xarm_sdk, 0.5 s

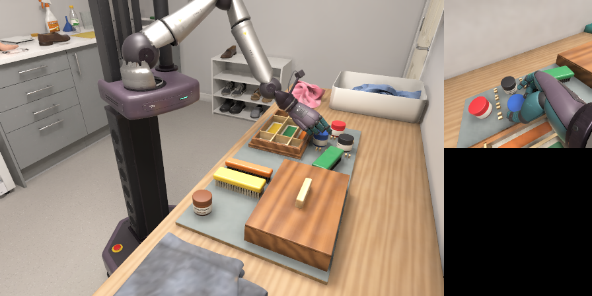R 460 472 882, 19 69 -70, 97 -26 0, 39, tips 15 9 125, 15 83 126, 6 43 74, -10 40 66, -22 39 59. Base. Camera 963 -409 1359, -66 55 -51, 64 77 0
arm.set_servo_cartesian([459.6, 472.2, 882.1, 179.9, -45.9, 75.0])
arm.set_gripper_position(348)
arm.move_thumb(15.1, 8.9, 124.7)
arm.move_index(15.0, 83.2, 125.7)
arm.move_middle(6.2, 43.3, 73.8)
arm.move_ring(-9.6, 40.2, 65.8)
arm.move_little(-21.5, 39.3, 59.0)
base.move(0.0, 0.0, 0.0)

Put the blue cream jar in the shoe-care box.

arm.set_servo_cartesian([459.3, 471.7, 861.0, 179.9, -45.9, 75.0])
arm.set_gripper_position(386)
arm.move_thumb(15.1, 6.7, 124.8)
arm.move_index(15.0, 87.1, 125.7)
arm.move_middle(6.2, 43.7, 74.2)
arm.move_ring(-10.0, 40.2, 66.4)
arm.move_little(-21.5, 39.3, 60.1)
base.move(0.0, -0.1, 0.0)
